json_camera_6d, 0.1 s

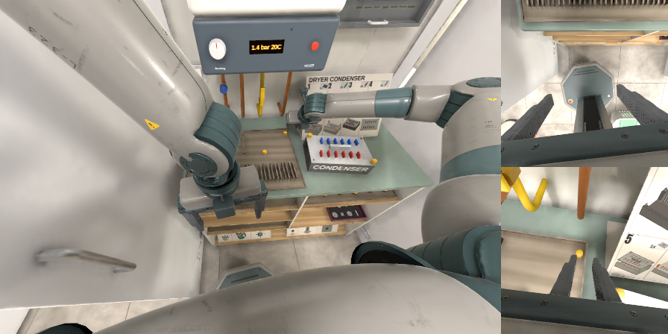R 203 -197 808, -4 0 100, 100 -7 4, 32. L -50 125 407, 0 60 80, 97 -18 14, 128. Camera 633, 0 -60 -80
{"right": {"position": [0.203, -0.197, 0.808], "rotation": [-0.074, -0.997, 0.000, 0.996, -0.074, 0.044], "gripper": 0.032}, "left": {"position": [-0.050, 0.125, 0.407], "rotation": [-0.223, -0.777, 0.589, 0.975, -0.177, 0.136], "gripper": 0.128}}

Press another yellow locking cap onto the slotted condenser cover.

{"right": {"position": [0.189, -0.193, 0.854], "rotation": [-0.074, -0.997, -0.016, 0.996, -0.074, 0.046], "gripper": 0.032}, "left": {"position": [-0.049, 0.125, 0.407], "rotation": [-0.225, -0.777, 0.589, 0.974, -0.179, 0.136], "gripper": 0.128}}
